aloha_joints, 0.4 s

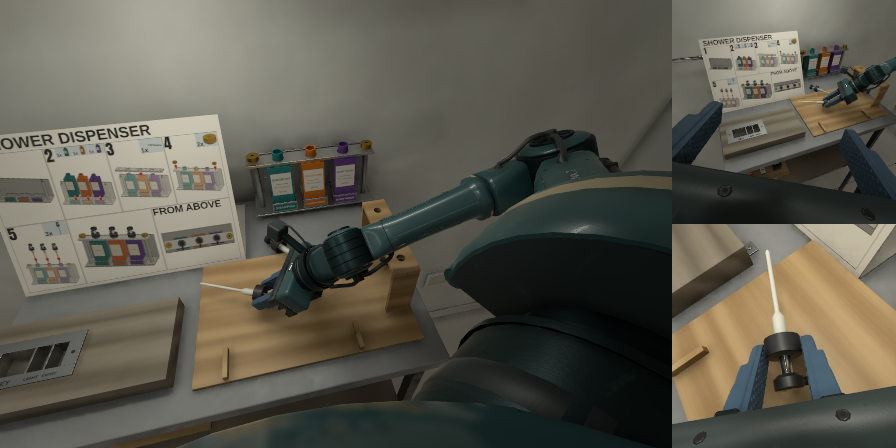R joints 57 66 -93 125 -155 34 50, 423 -162 48, 56 45 -70, 62 -79 -1, 32. L joints -31 52 85 133 -47 82 -33, 262 330 405, 62 -72 -32, -79 -59 -18, 110. Torso joints 483. Base. Head -40 44. Camera 92 -53 535, 55 -46 -69, -64 -77 0
[-0.539, 0.903, 1.478, 2.318, -0.827, 1.423, -0.582, 1.00, 0.998, 1.146, -1.626, 2.182, -2.714, 0.594, 0.864, 0.29, 0.483, 0.000, 0.000, 0.000, -0.699, 0.766]

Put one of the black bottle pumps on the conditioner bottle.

[-0.539, 0.903, 1.478, 2.318, -0.827, 1.424, -0.582, 1.00, 1.432, 1.145, -1.637, 2.181, -1.916, 0.927, 0.305, 0.00, 0.483, 0.000, 0.000, 0.000, -0.699, 0.766]
